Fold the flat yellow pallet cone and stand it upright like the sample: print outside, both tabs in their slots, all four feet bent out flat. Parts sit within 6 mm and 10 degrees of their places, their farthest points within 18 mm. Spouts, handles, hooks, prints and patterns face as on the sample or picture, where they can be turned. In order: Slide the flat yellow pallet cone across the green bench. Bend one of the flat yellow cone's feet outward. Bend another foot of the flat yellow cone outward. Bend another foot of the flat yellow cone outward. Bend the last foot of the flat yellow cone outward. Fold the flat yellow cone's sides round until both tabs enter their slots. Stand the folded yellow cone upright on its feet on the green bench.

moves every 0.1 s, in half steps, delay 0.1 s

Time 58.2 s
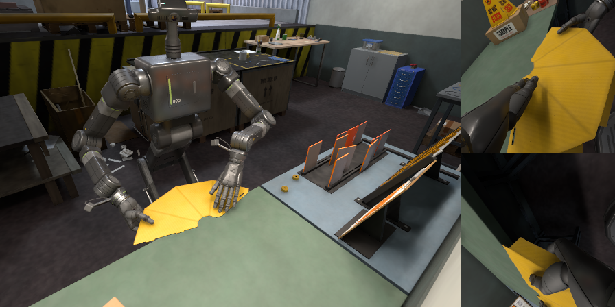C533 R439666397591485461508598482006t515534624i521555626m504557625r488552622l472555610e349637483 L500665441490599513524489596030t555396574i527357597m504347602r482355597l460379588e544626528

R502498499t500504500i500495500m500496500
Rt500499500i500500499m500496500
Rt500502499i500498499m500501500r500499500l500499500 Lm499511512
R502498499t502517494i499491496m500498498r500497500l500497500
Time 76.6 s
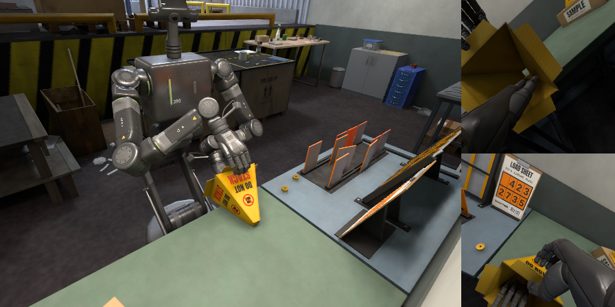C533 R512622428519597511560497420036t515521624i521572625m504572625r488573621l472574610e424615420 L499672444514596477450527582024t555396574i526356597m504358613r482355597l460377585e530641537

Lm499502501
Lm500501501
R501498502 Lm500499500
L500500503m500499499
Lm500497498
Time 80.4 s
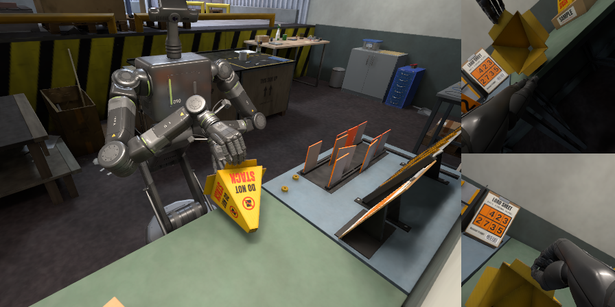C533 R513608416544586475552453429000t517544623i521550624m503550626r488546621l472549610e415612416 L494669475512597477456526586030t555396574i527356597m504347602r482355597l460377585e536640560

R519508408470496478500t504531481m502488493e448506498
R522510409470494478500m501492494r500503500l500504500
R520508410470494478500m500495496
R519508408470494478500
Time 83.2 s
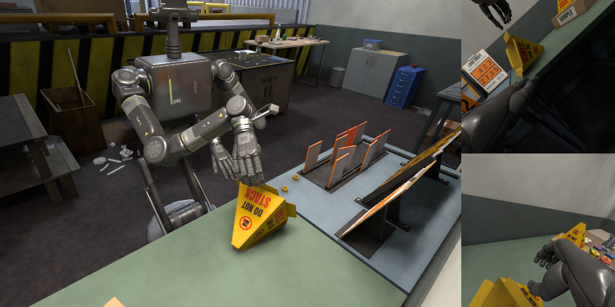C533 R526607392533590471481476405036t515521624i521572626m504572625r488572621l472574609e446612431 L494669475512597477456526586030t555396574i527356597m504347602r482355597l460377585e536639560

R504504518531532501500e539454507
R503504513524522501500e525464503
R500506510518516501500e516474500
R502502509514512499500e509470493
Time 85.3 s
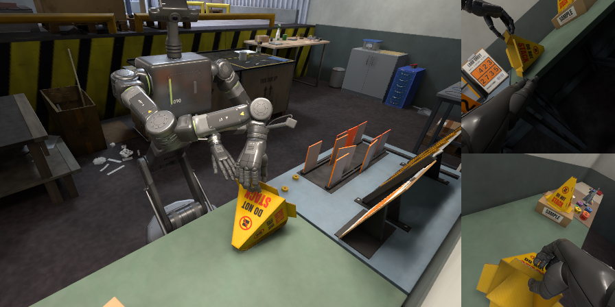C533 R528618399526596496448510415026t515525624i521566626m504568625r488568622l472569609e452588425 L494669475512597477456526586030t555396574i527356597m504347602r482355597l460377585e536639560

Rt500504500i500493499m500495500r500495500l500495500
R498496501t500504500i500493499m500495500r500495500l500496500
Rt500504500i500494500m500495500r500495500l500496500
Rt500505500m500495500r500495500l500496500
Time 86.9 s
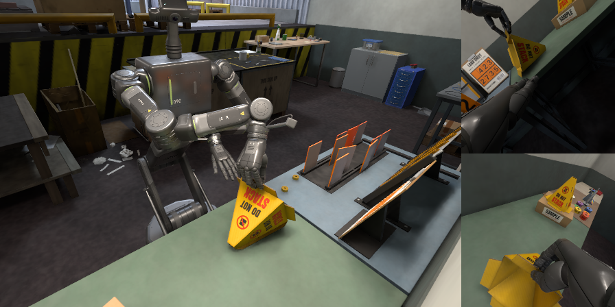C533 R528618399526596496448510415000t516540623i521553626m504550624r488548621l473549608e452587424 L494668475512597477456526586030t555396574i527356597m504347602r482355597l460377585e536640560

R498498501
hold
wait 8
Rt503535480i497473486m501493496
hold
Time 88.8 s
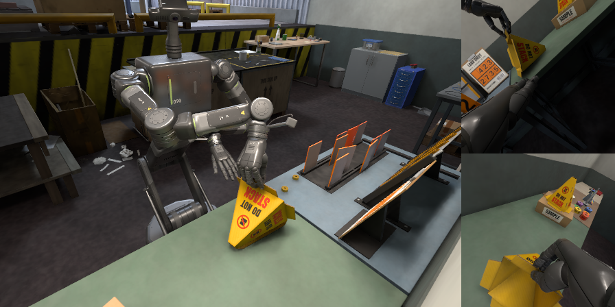C533 R528618399526596496448510415000t516540623i521552626m504550624r487548621l473548608e452586424 L494669475512597477456526586030t555396574i527356597m504347602r482355597l460377585e536639560

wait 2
R497492500494498502500e500486497
R497484500487494506500e502476496
R499476498479488512500e503468498
R498474501474486516500e506470501 L498498501
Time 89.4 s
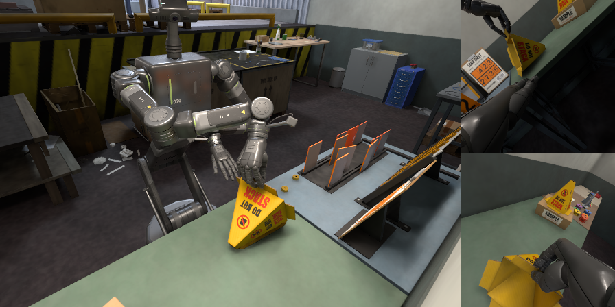C533 R528617399524597492449506414000t516540623i521552626m504550624r487548621l473548608e451583424 L494669475512597477456526586030t555396574i527356597m504347602r482355597l460377585e536639560

R498468501470484516500
R498468501468484518500
R497472500470482516500
R498474497470482514500
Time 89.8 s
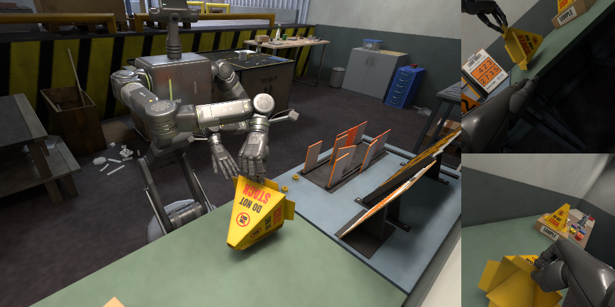C533 R528612398515596475459483410000t516540623i521552626m504550624r487548621l473548608e453578424 L494668475512597477456526586030t555396574i527356597m504347602r482355597l460377585e536640560

R494484489472478510500t501534481i497472485m500494497
R493492485473474504500
R492498483474470500500
R491500482476470499500
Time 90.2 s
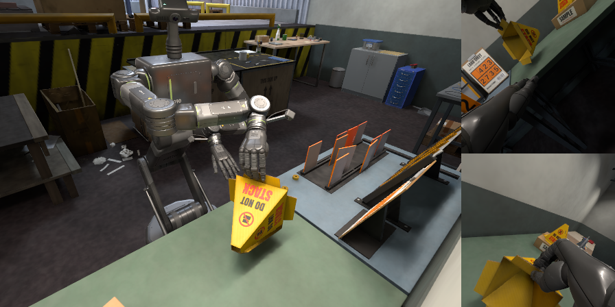C533 R527609396513590459475463411000t516540623i521552626m504550624r487548621l473548608e450576422 L494668475512597477456526586030t555396574i527356597m504347602r482355597l460377585e536640560

R491502482478468497500
R492504481478468497500
R492504481478468497500
R492504481476468499500
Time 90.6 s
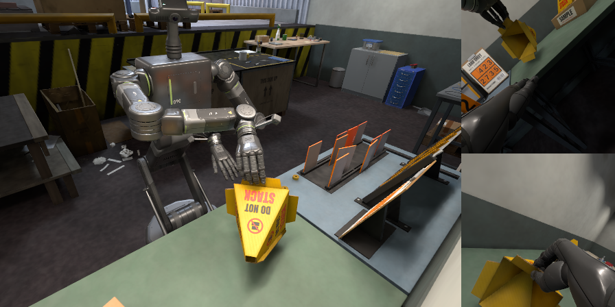C533 R526609392524582449494449414000t516540623i521552626m504550624r487548621l473548608e441577416 L494668475512597477456526586030t555396574i527356597m504347602r482355597l460377585e536640560

R492502481476468499500
R491502479475468497500
R491502479476470496500
R491504479478470497500
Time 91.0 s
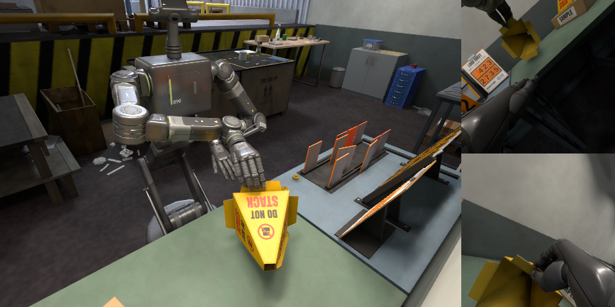C533 R526610387537573442511435425000t516540623i521552626m504550624r487548621l473548608e430578411 L494668475512597477456526586030t555396574i527356597m504347602r482355597l460377585e536640560

R492504481478468497500
R492504481478468497500e448498485
R492504481478468497500e453498489
R494502479478470497500e457498491
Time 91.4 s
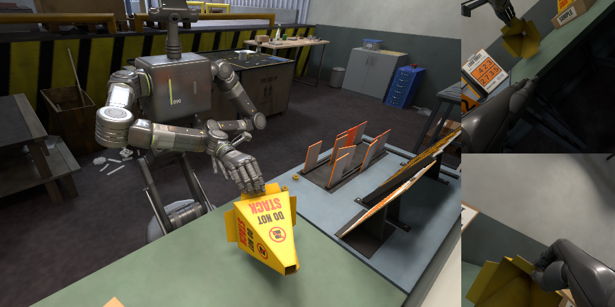C533 R525611383551563441525424440000t516540623i521552626m504550624r487548621l473548608e420579408 L494668475512597477456526586030t555396574i527356597m504347602r482355597l460377585e536640560

R493502482480474498500
R494502487486480498500t500534482i497471484
R498498494492490499500
hold
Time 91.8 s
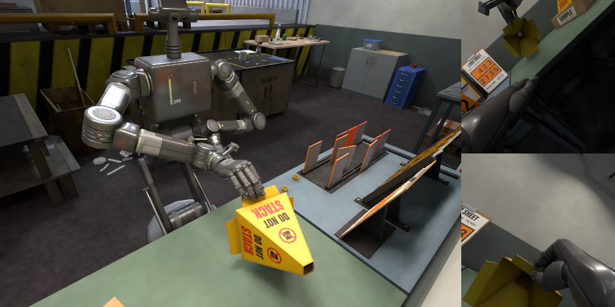C533 R524611379562555444534417456000t516540623i521552626m504550624r487548621l473548608e413579406 L494669475512597477456526586030t555396574i527356597m504347602r482355597l460377585e536640560

hold
hold
hold
hold
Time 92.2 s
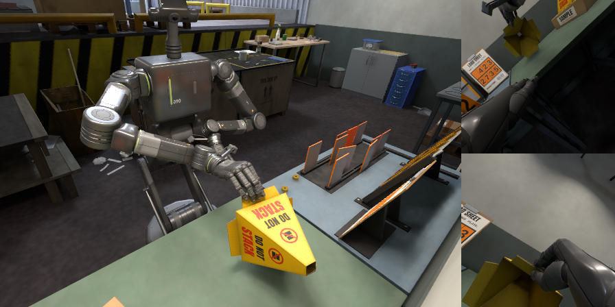C533 R524611379562554444534416457000t516540624i521552626m504550624r487548621l473548608e412579406 L494668475512597477456526586030t555396574i527356597m504347602r482355597l460377585e536639560

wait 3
R500506503498496501500
R498514504498492504500
R493522511497490505500
R486522524498492504500
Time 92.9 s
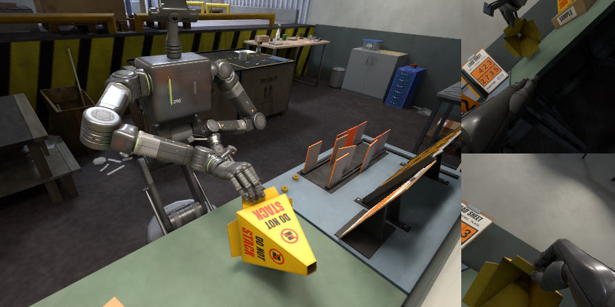C533 R524613379563555445537417459000t516540624i521552626m504550624r487548621l473548608e411580406 L494668475512597477456526586030t555396574i527356597m504347602r482355597l460377585e536639560

R472524545501494504500e480506498
R460526565e478504497
R453534576502500503500
R451542577502500503500
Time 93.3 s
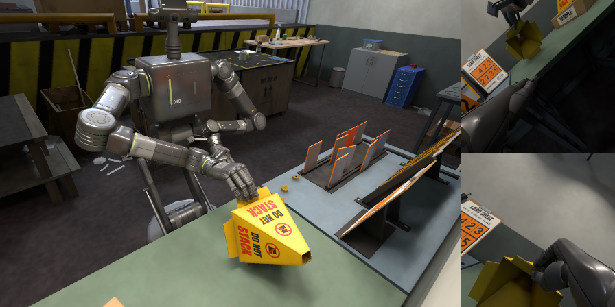C533 R520618387564556447540418460000t515540624i521552626m504550624r487548621l473548608e408581406 L494669475512597477456526586030t555396574i527356597m504347602r482355597l460377585e536640560

R455552572507500505500e488532504
R460560565511502507500e492530503
R466570550515504509500e495530504
R469580535519504511500e498534507
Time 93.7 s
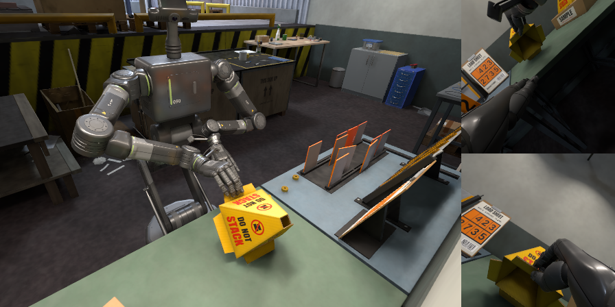C533 R511628401562560449542420457000t515539624i521551626m504550624r487548621l473548608e405586406 L494668475512597477456526586030t555396574i527356597m504347602r482355597l460377585e536640560

R472586517520506509500e498534507
R477594506520506509500e499538508
R482592497519506508500e502536509
R488578492515506506500t501536480m501495498e505530509
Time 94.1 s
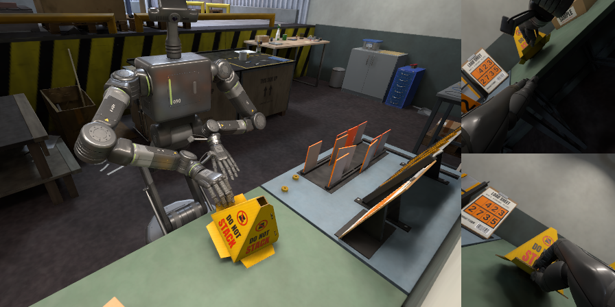C533 R505645406556570456545430445000t515539624i521551626m504550624r487548621l473548608e405593408 L494669475512597477456526586030t555396574i527356597m504347602r482355597l460377585e536640560

R494558492511504504500
R498538497
R500524500
R498518501
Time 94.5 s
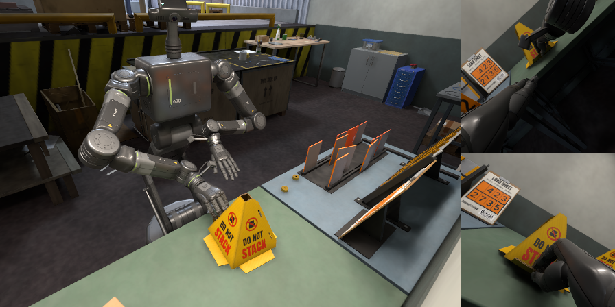C533 R503658405553575460545435439000t515538624i521550625m504550624r487549621l473548608e405599409 L494668475512597477456526586030t555396574i527356597m504347602r482355597l460377585e536639560

R500510500
hold
hold
hold
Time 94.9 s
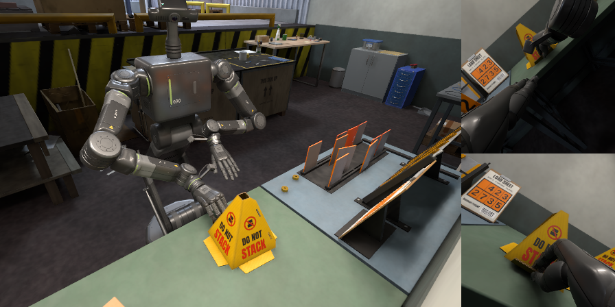C533 R503661405553575460545435439000t515538624i521550625m504550624r487549621l473548608e406600410 L494668475512597477456526586030t555396574i527356597m504347602r482355597l460377585e536640560

hold
R500496503505500503500t501528486i498479489m500497498r501496498
R500492503511500507500t500510496i499493497m500499499r500499499
R500490500515500509500t500499500i500501500m500501500r500501500l500501500
R500488500515500509500i500502500r500502500l500502500
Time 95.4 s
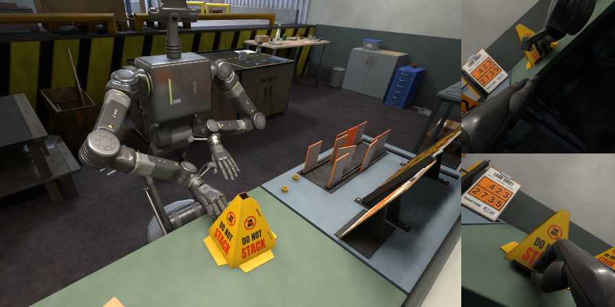C533 R503660406551578463547439436000t515536624i520550625m504550624r487549621l473548608e405599410 L494668475512597477456526586030t555396574i527356597m504347602r482355597l460377585e536640560

R498490501512500508500t500500499i500502500m500502500r500502500l500503500
R497492505509500505500t500500499i500503500m500503500r500502500l500503500e501480494
R497494505509500505500t500497499i500508500m500507500r499508501l500506500
R498496507509500505500t500491500i500513500m500514501r500513500l499514501
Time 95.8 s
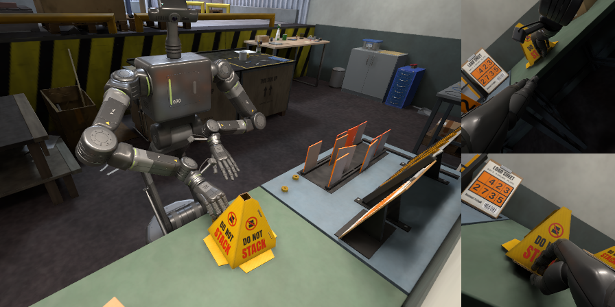C533 R502659406547583470550447432005t514533624i521554625m504553624r487553622l473552608e404596408 L494668475512597477456526586030t555396574i527356597m504347602r482355597l460377585e536640560

R496494508507500505500t501485500i500516500m500519501r501520499l499519501
R492492512505500503500t501483500i500517500m500517501r502516499l498519501
R488492517t500484500i500517500m500516500r501515500l499519501
R483488521t500489500i500514500m500512500r500513500l501513500
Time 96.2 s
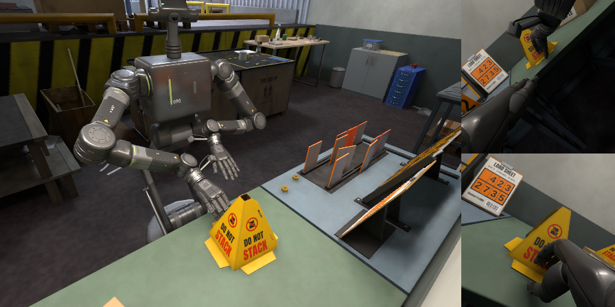C533 R501658408544586474551452429042t515517624i521573625m504574625r488573621l471574610e404593408 L494668475512597477456526586030t555396574i527356597m504347602r482355597l460377585e536639560

R466474522t500495500l502507499
R447458524r500505500l501505499e455476495
R435446524
R432444524
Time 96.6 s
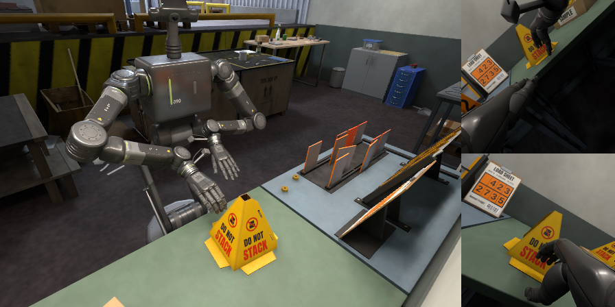C533 R492651413544586474551452429060t515509624i521584625m504584625r488585621l472586609e395590407 L494668475512597477456526586030t555396574i527356597m504347602r482355597l460377585e536640560

R438448521
R450456517
R470474511
R488488504
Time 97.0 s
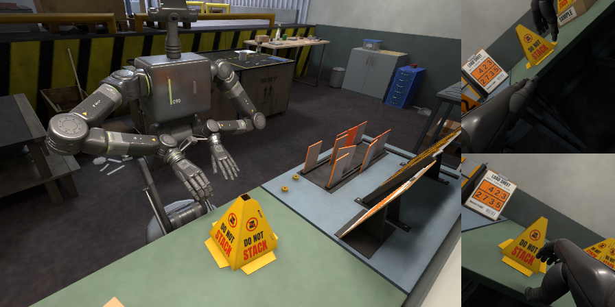C533 R482643416544586474551452429060t515509624i521584625m504584625r488585621l472587609e386586408 L493668475512597477456526586030t555396574i527356597m504347602r482355597l460377585e536639560

hold
hold
hold
hold
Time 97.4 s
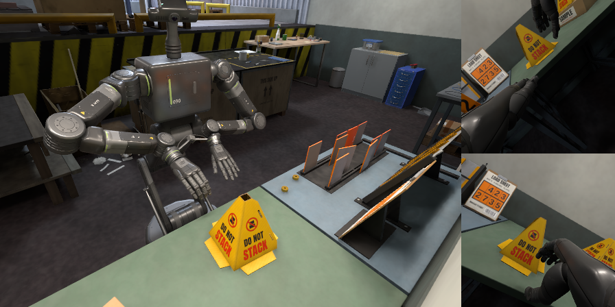C533 R481643417544586474551452429060t515509624i521584625m504584625r488585621l472587609e384586408 L494668475512597477456526586030t555396574i527356597m504347602r482355597l460377585e536640560

R503500500
hold
hold
hold
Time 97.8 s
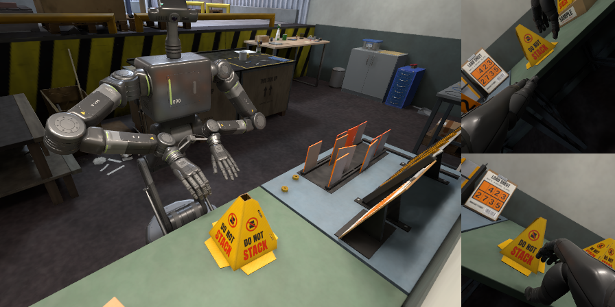C533 R481643417544586474551452429060t515509624i521584625m504584625r488585621l472587609e384586408 L494668475512597477456526586030t555396574i527356597m504347602r482355597l460377585e536640560

hold
hold
hold
hold
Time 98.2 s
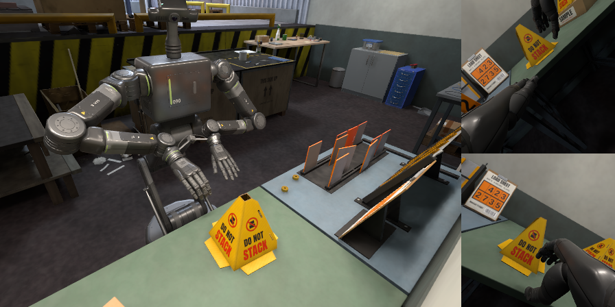C533 R481643417544586474551452429060t515509624i521584625m504584625r488585621l472587609e384586408 L494668475512597477456526586030t555396574i527356597m504347602r482355597l460377585e536640560

done
